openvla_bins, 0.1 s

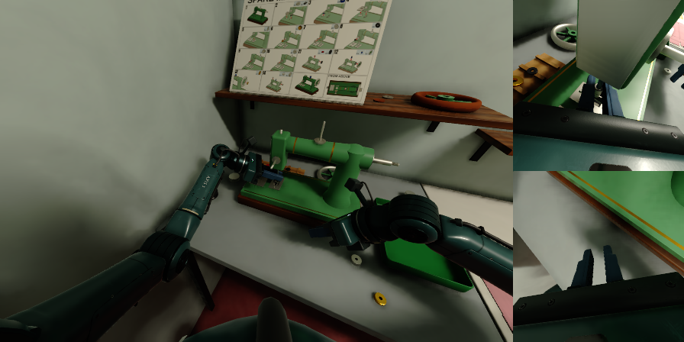R 159 158 446, -46 39 80, 84 -10 53, 18. L 77 17 592, 93 31 22, -1 59 -80, 12. Base. Head 4 36. Camera 1253, 0 -81 -59

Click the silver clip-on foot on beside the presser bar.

128 128 128 128 128 128 41 128 126 126 128 128 128 1 128 128 128 128 128
